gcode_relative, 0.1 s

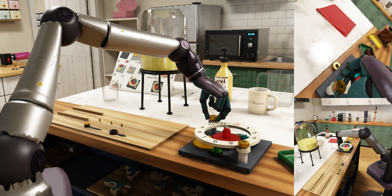R 605 237 72, -1 2 -100, 83 -56 -2, 19, tips 15 27 124, 24 61 125, 6 61 125, -10 42 56, -22 41 51. Base. Camera 187 -543 359, 24 94 -25, 97 -26 -3

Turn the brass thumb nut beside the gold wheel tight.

G91 G1 X0.2 Y-0.3 Z0.3 A-0.1 B-0.2 C-10.8 S3.7
